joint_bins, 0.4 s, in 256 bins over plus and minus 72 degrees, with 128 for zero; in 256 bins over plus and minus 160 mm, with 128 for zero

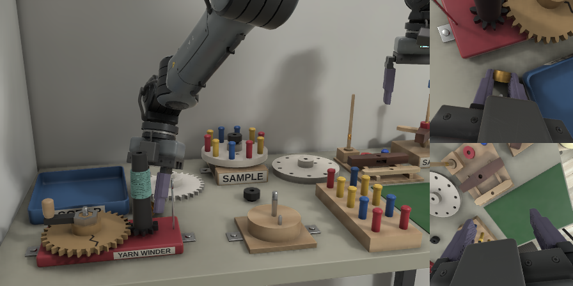R joints 7 -6 -37 85 -4 -94 41, 391 28 184, 0 0 -100, 0 -100 0, 94. L joints -12 10 30 67 2 -81 141, 146 522 16, -42 5 -91, 12 99 0, 28. Torso joints 707. Base. Camera -595 263 388, 94 17 -31, 18 -98 0

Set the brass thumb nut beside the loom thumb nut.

128 128 128 128 128 128 128 255 123 124 132 142 126 124 124 0 128 128 128 128
